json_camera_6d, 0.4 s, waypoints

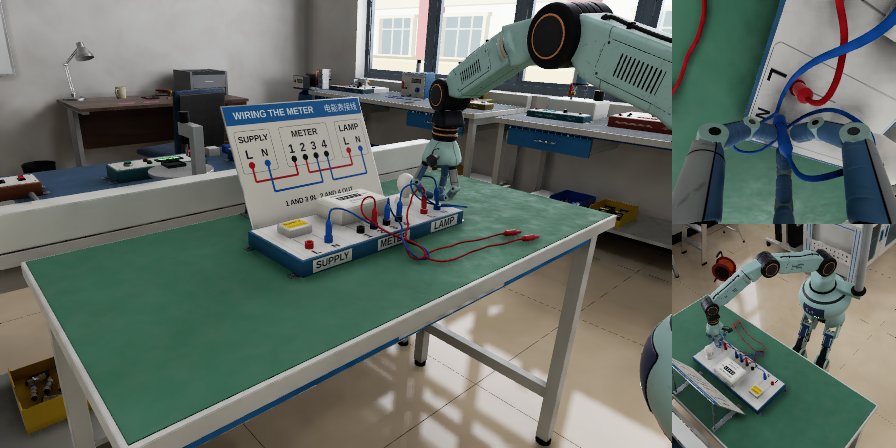R 251 -64 1215, -4 92 38, -55 -34 77, 17, tips 0 -17 133, 14 8 133, -14 8 133. Base. Camera 423, 2 -94 -35
{"arm": {"position": [0.251, -0.064, 1.215], "rotation": [-0.836, 0.172, -0.521, -0.547, -0.339, 0.766], "gripper": 0.017, "thumb": [0.000, -0.017, 0.133], "index": [0.014, 0.008, 0.133], "middle": [-0.014, 0.008, 0.133]}, "base": [0.000, 0.000, 0.000]}

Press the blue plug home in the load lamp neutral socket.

{"arm": {"position": [0.251, -0.064, 1.215], "rotation": [-0.836, 0.173, -0.520, -0.546, -0.339, 0.766], "gripper": 0.000, "thumb": [0.000, -0.016, 0.133], "index": [0.012, 0.007, 0.133], "middle": [-0.007, 0.004, 0.133]}, "base": [-0.001, 0.001, 0.000]}
